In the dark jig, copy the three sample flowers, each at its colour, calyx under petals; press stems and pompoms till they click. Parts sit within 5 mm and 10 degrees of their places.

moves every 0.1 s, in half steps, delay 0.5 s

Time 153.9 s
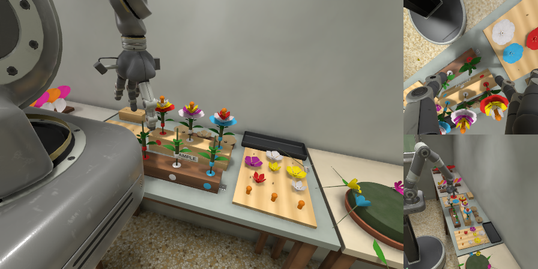C529 R460555385502600503440499580126t500425680i530625657m500575681r470625657e468408323

R476480504500492500500m500488500
R452500508500484500500t500510499m500489500
R431528513498478501500t500508500m500489500
R419544516498474501500t500508500m500489500
R415548517499470503500t500507500m500496500
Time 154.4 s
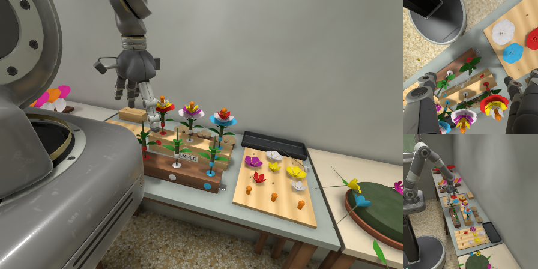C529 R460555385502600503439499580152t500411677i530625657m500586678r470625657e468408322

R415548514499468503500t500507500m500496500
R416546516501468502500t500507500m500496500
R417550517501468502500t500497500i500499501m500497500r500499501
R424556513499468503500t500498500i500497503m500495500r500496504
R443566509499472503500t500503500i500499500m500499500r500500499
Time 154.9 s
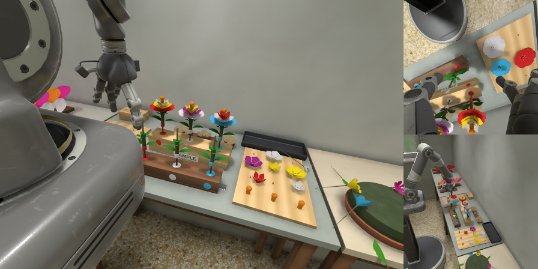C529 R443560388501600502425499566119t500425676i530625657m500568678r470625657e465411329

R464568507499478503500i500501499r500501499
R481556503501486502500t500502500i500502498m500499500
R494538502501492502500t500502500i500498502m500496500r500498502
R500520500t500502500i500500499m500501500r500501500
R502510499t500503500i500499501m500497500r500499501
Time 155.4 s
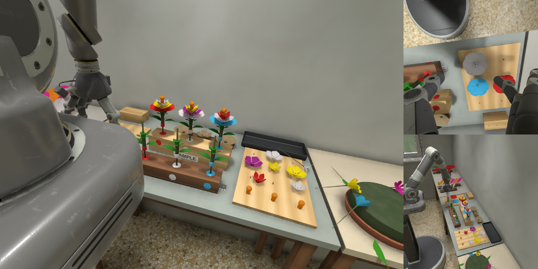C529 R421575392499600501408499540112t500428677i530623658m500563678r470623659e457423346

R502502499i500502498m500502500r500501499
Rm500502500
Rr500503497
hold
R500502500
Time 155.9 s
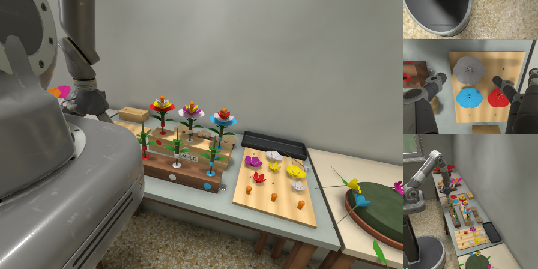C529 R417587393498600500405498531106t500433676i530623658m500562678r470624657e452432356

R501514502
R502528503500502500500
R502538503
R501540502500502500500
R501534502
R502526499
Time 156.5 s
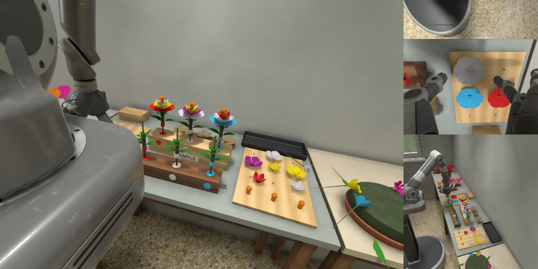C529 R417587393498600500405498531106t500434676i530625657m500563678r470622659e452432356

R502514499
R500504500
hold
hold
R500500500t500505500m500497500r500502498
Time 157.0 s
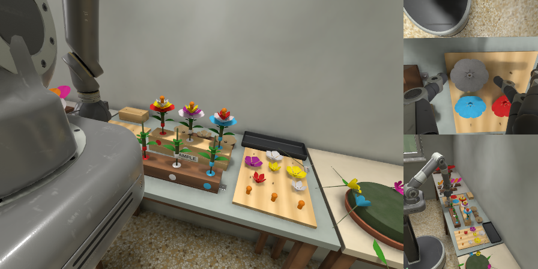C529 R418596394498600500405498532106t500434676i530625657m500563678r470622659e449439361

Rm500496500
Rm500496500
Rm500496500r500503497
Rt500502500m500496500
Rm500495500
Rt500503500
Rt500503500m500498500
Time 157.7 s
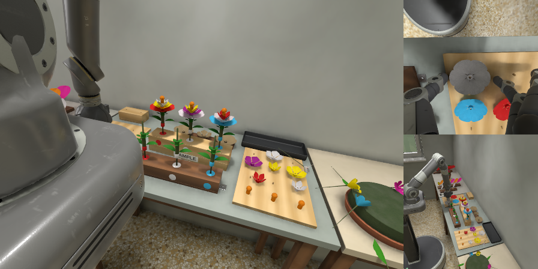C529 R418599394498600500405498532101t500437676i530625657m500561678r470622660e449440362

Rt500500499
Rt500501500i500496504m500496500r500502499
Ri500495505m500495500r500499500
Rt500502500i500493506r500498501
R500498500t500503500i500495504r500495504
R500480500t500504500i500498502r500495504
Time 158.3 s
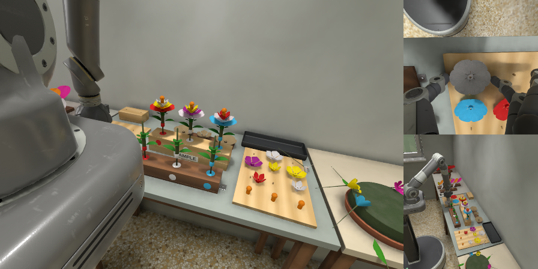C529 R418599394498600500405498532093t500440676i530625657m500556678r470621661e449440362

R500462500i500497502r500495504
R499450498m500496500
R502446499
R500446500i500498502r500498501
R502446499
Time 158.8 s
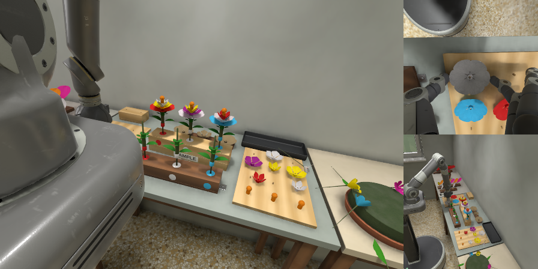C529 R418598394498600500405498532091t500440676i530618663m500554678r470619662e449440362

R502446499
R503444501i500503497e523470473
R509442499e525468469
R515440497e525466462
R527438494500498500500e527466455
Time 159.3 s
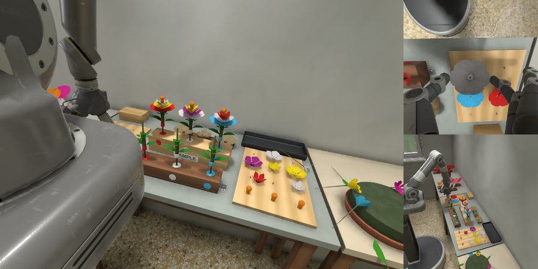C529 R418585393498600501405497532090t500441676i530615665m500554678r470614666e453431355

R539440490
R556446486
R571456483
R584468482
R593478480
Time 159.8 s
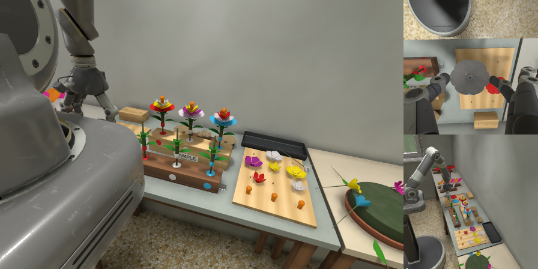C529 R420569393498600501405497532089t500441676i530613667m500553678r470612666e459421345

R598484477499498498500
R600486476
R600486476
R598486477
R599484479
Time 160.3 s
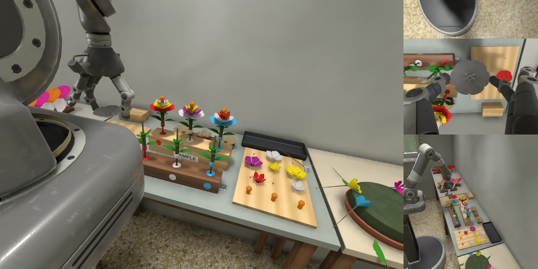C529 R437555389497600501405497531089t500441676i530612667m500553678r470612666e468412330

R598486477
R594492478499498498500
R583498480
R553512489
R521526495
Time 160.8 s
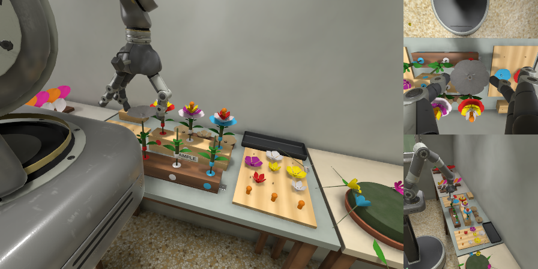C529 R464551383498600501405497530089t500441676i530612667m500553678r470612666e476407317

R504522499
R501510502
R500502500500500500500
hold
R500500500
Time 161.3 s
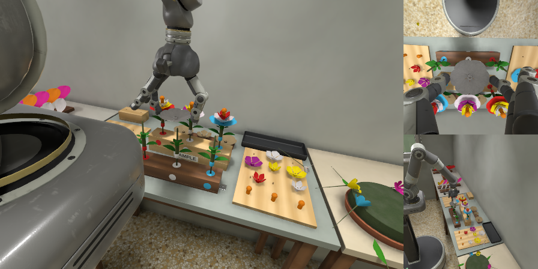C529 R487550377498600501404497529088t500441676i530612667m500553678r470612666e482407312

hold
hold
R500504500
R498510501
R498514501
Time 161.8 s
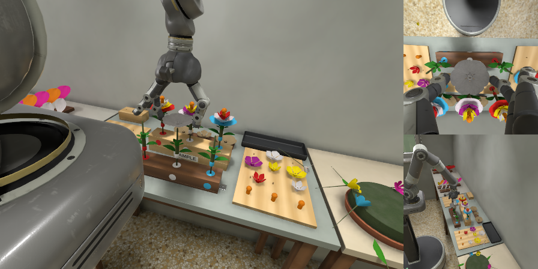C529 R488553377498600500404498529088t500441676i530612667m500553678r470612666e483408314

R500514500
R502516499
R500518500
R500526500
R500534500
R499536498
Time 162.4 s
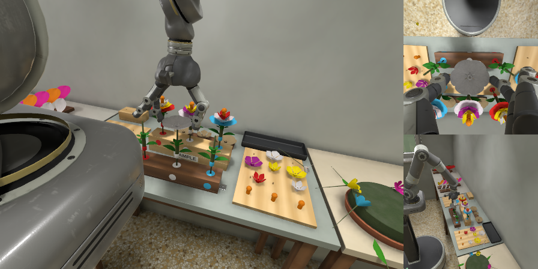C529 R488555377498600500404498529088t500441676i530612667m500553678r470612666e484409315

R500528500
R500516500
hold
hold
hold
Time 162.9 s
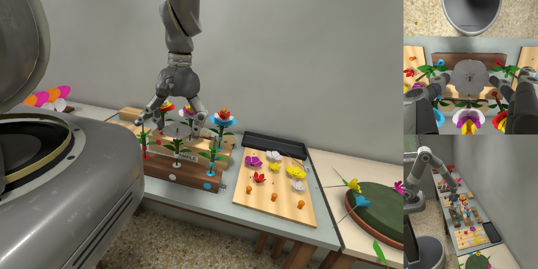C529 R488563377498600500404498529088t500441676i530612667m500553678r470612666e487412320

Rt500501500i500503498m500498500
Rt500501500i500501500m500500501
Rt500498500m500502500
Rt500497500m500503500
Rt500495500m500504500
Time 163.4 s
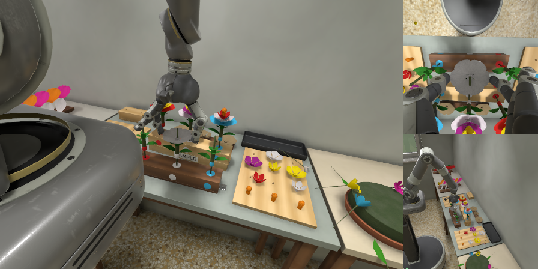C529 R488566377498600500404498529088t500441676i530612667m500553678r470612666e489414323

Rt500493500i500502498m500509500r500503498
Rt500495500i500507494r500508495
Ri500509493m500505499r500509493
Rt500499500i500509493r500507494
Ri500506495r500505496
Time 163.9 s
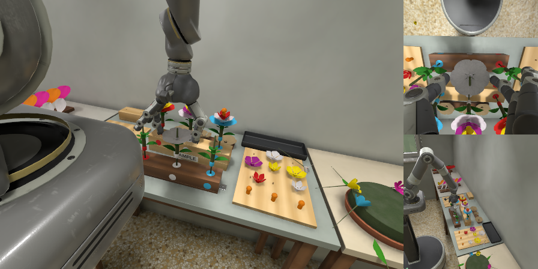C529 R488566377498600501404498529092t500440676i530613667m500555679r470612666e489413323

R500488500500502500500m500501500
R500466500
R493444504500506500500i500501499
R483428514500514500500
R465436531500518500500r500500499
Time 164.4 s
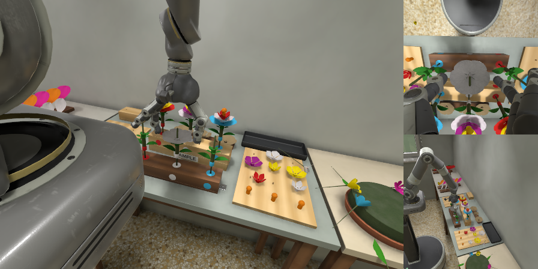C529 R488566377498600501404498529105t500435676i530622659m500563678r470622659e489413323

R443464548498520501500
R428496561498522501500r500501499
R424520566500524500500r500503497
R423532564500526500500r500503497
R421536561500526500500r500505496
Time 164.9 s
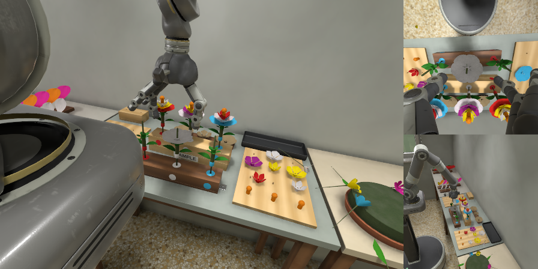C529 R485552380498600501407498537106t500435676i530624657m500564678r470624657e483408316

R419536559501526502500
R416536557503528501500
R415536553503528501500
R412536548503528501500r500502498
R408534543503528501500
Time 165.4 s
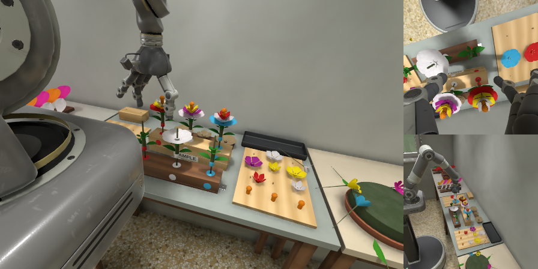C529 R465555396499600500418499557106t500435676i530624657m500564678r470620661e477412327

R408534538501528502500
R405536535501526502500
R405536531502526499500
R404534529502524499500r500503497
R403534527503524501500
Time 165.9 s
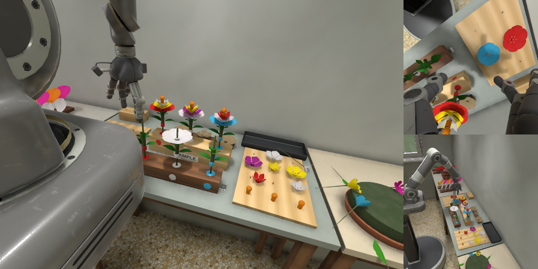C529 R441565411499600501437498578106t500435676i530624657m500564678r470623658e466422346

R409536526503522501500
R416540523501518502500e449550525
R438540515501514502500e464544522
R470540509503510501500
R492530503
